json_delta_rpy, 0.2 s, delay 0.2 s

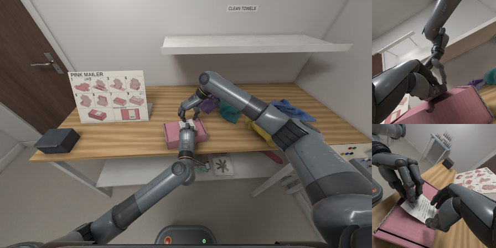R 612 -18 109, 0 0 -100, -15 99 0, 36, tips 17 20 124, 26 73 125, 6 73 124, -15 73 121. L 540 -26 99, 89 -13 -44, -45 -11 -88, 0, tips 17 -41 123, 24 -54 125, 6 -54 124, -13 -42 59. Base. Head 0 46. Camera 131 1 564, 70 0 -72, 0 -100 0

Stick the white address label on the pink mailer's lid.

{"right": {"position": {"x": -0.1, "y": 1.0, "z": -13.9}, "grip": 0.38}}
